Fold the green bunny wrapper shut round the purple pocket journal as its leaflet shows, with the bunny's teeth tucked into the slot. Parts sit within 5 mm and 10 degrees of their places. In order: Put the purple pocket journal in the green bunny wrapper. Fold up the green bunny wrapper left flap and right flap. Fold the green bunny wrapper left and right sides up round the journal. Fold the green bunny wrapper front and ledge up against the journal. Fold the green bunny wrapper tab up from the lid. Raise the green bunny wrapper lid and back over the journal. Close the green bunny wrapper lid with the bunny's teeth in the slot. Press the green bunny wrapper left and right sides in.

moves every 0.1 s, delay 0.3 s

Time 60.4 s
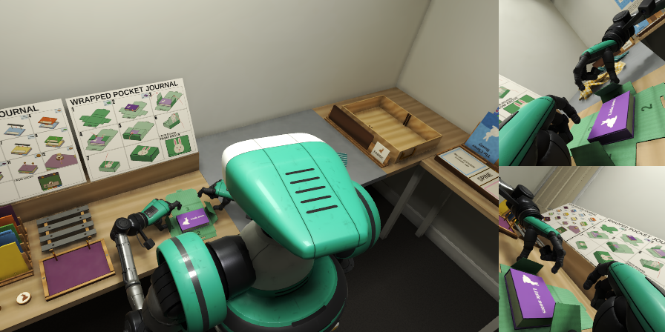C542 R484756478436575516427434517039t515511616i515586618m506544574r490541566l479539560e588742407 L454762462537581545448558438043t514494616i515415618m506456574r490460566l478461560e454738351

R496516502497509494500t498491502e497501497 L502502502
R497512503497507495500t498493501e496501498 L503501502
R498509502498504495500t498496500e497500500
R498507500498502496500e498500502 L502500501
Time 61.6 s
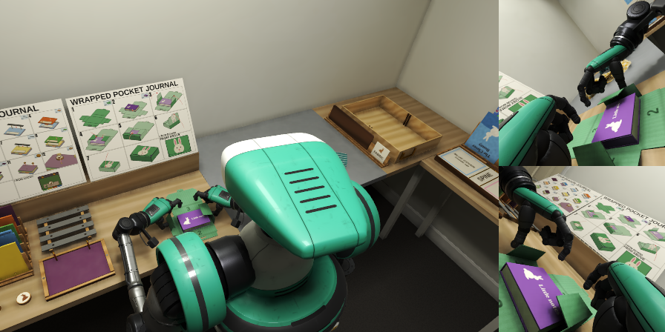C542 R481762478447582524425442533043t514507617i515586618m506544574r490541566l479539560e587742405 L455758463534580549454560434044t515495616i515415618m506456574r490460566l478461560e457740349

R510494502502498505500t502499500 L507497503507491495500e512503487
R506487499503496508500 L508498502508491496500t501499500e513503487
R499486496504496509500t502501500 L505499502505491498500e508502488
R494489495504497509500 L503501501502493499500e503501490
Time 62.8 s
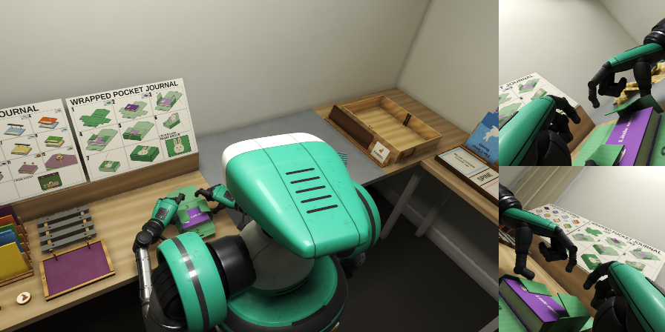C542 R481756477431568526436426523042t515508617i515586618m506544574r490541566l479539560e596739411 L460754466525567570477574437038t516488615i515415618m506456574r490460566l478461560e463741338

Lt501506500
Lt501506500
R497500499 Lt501506500
R497502499498501499500t503501500 L500502500500501500500
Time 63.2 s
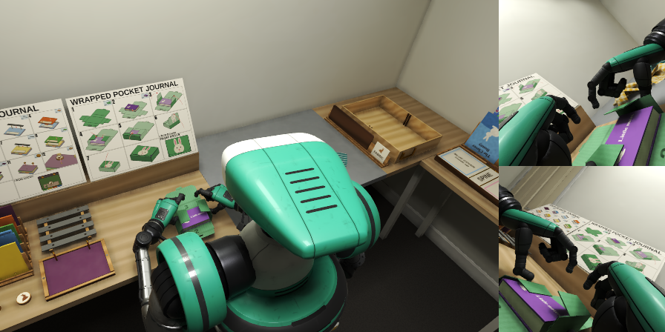C542 R481756477431568526437426523041t516509617i515586618m506544574r490541566l479539560e597739411 L460754466525567570477574437039t515489615i515415618m506456574r490460566l478461560e463741339

R498505500498502497500 L499502500500502500500t501506500
R498507501497503494500 L498502499
R498509502496503492500t501501500 L497502498t501506500
R498509503496503492500 L496502498499500500500
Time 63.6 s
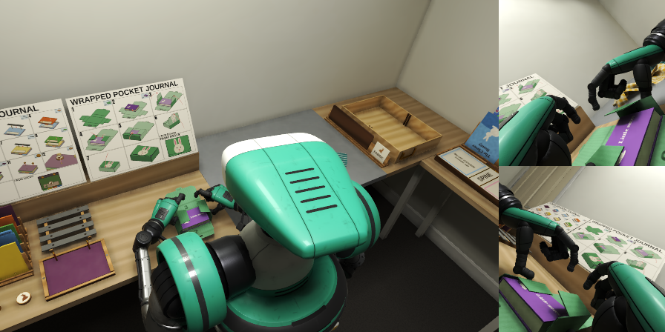C542 R480757477433569526435428525041t517509617i515586618m506544574r490541566l479539560e596739410 L460754466526567570476574438041t515491614i515415618m506456574r490460566l478461560e462741339

R499509503496503492500t499500500 L496501499498500501500t500503500
R500506502497503493500 L495501500497500502500
R501504501498502495500t499499500e493502496 L493500499496500502500t499501500
R501502501499502497500t499499500e501500502 L489500499495499502500
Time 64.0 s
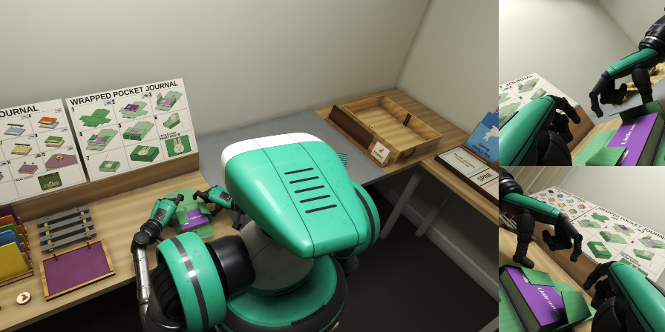C542 R480762478443578525428438531041t518509617i515586618m506544574r490541566l479539560e589742406 L459755465526568568476573437046t516496614i515415618m506456574r490460566l478461560e461741339

Rt498499500 L487501499494498502500t500498501
R501500501500500500500t498498500 L487504499494497503500t500495502
R502500501t498498500 L489507500494497503500t500495502
R502500501t498498500 L494510501494498502500t500497502
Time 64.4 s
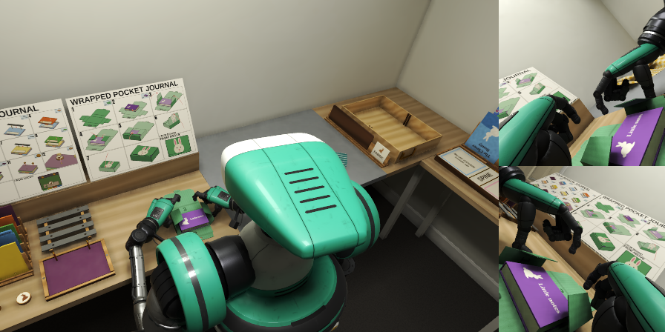C542 R480763478447581525426442534040t517510617i515586618m506544574r490541566l479539560e587742405 L454756464524574563474568431046t515496614i515415618m506456574r490460566l478461560e457740338

R502500501 L500512502494498502500
Rt499498501 L502508502
Rt499498501
L500500500
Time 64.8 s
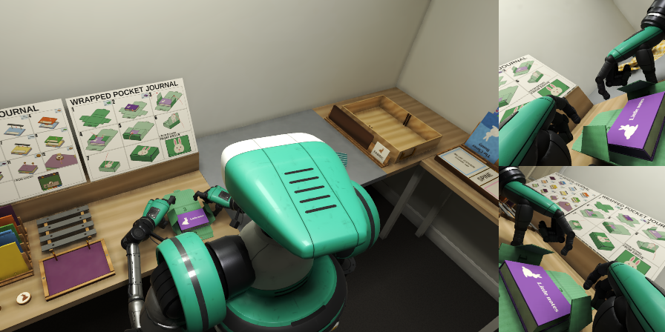C542 R481763478447581524426442534041t515509617i515586618m506544574r490541566l479539560e588742406 L452760464519580557475560424042t515492617i515415618m506456574r490460566l478461560e454739339

Rt499497500
hold
R502500501500499501500 L504502500499499500500
R503497501501498502500 L507504500499498500500
R503493499502496504500 L508503501
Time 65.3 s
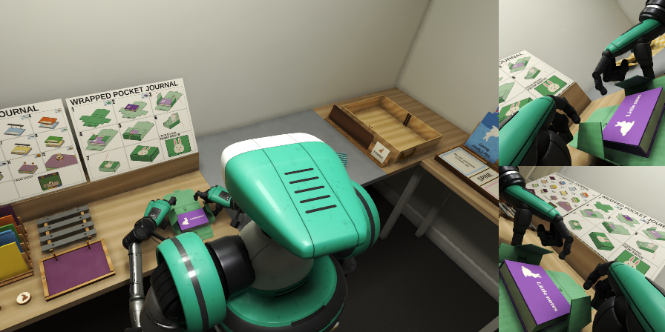C542 R481763478447581525426442534041t515509617i515586618m506544574r490541566l479539560e588742406 L452761465518580557475559424041t515492617i515415618m506456574r490460566l478461560e454739339

R502490498503495506500t500499500 L507502502
R500489498503496507500t501501500 L505501502
R497490497502498507500t501502500 L503501502
R495493496502499506500 L502501501t501502501
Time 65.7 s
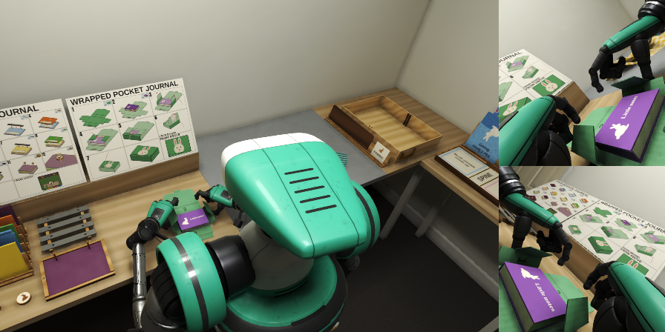C542 R482760478442578524428437529044t514506617i515586618m506544574r490541566l479539560e594740410 L454762465517581556476559423040t514491617i515415618m506456574r490460566l478461560e456739339

R494496496502499505500
R494497496502499505500 Lt502503501
R495498497502500505500
R495499498502500504500e500500501
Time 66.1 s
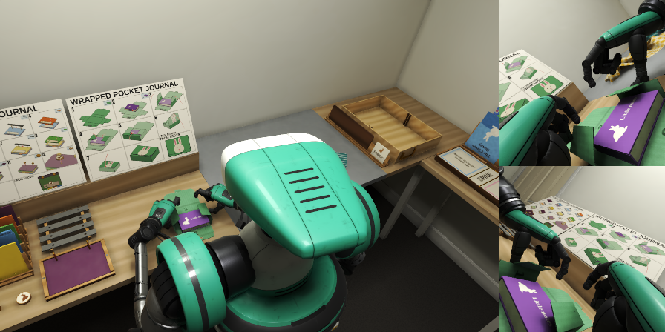C542 R480757477434571525433430525042t515508617i515586618m506544574r490541566l479539560e597738414 L455762466517581556476559423040t514491617i515415618m506456574r490460566l478461560e456740339

R496500498e495503495
R496500498 Lt503503500
R496500498
Rt502501499
